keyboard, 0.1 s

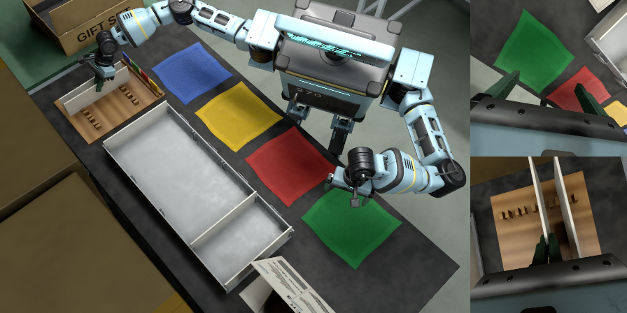R -548 1409 1122, -35 88 -31, -66 0 76, 5. L 339 1272 588, 0 100 0, -93 0 36, 110. Base. Camera 1479, 0 87 50, 100 0 0

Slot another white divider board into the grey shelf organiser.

R> d1 r12 x5
